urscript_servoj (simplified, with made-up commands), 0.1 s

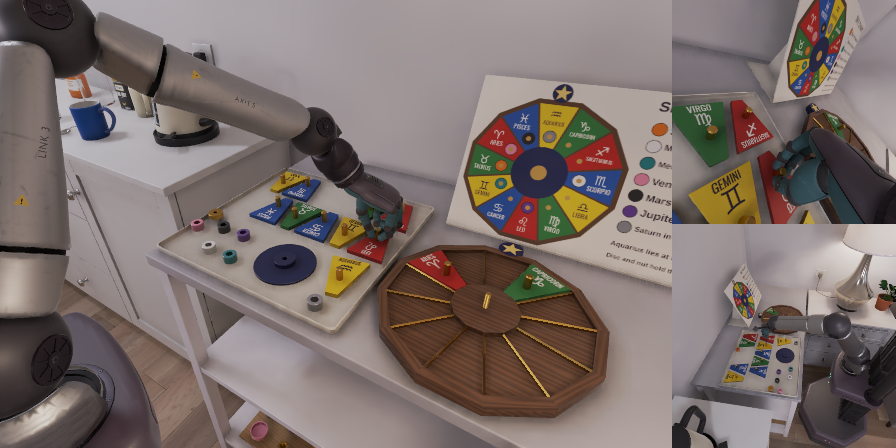R joints -41 40 -49 95 4 31 49, 612 -15 32, -1 1 -100, 71 -71 -1, 3, tips 15 35 124, 24 55 126, 6 53 125, -10 40 63, -21 39 57. Torso joints 470. Base. Camera 133 -420 462, 56 62 -55, 73 -69 -3
servoj([-0.7183, 0.7060, -0.8588, 1.6563, 0.0632, 0.5388, 0.8493])
rq_move(246)
set_thumb([0.015, 0.035, 0.124])
set_index([0.024, 0.055, 0.126])
set_middle([0.006, 0.053, 0.125])
set_ring([-0.010, 0.040, 0.063])
set_little([-0.021, 0.039, 0.057])
set_torso([0.470])
set_base([0.000, 0.000, 0.0000])

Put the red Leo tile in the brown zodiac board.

rq_move(254)
set_thumb([0.016, 0.041, 0.123])
set_index([0.023, 0.051, 0.124])
set_middle([0.006, 0.051, 0.125])
set_ring([-0.010, 0.041, 0.061])
set_little([-0.021, 0.040, 0.055])
set_base([0.000, 0.000, -0.0001])
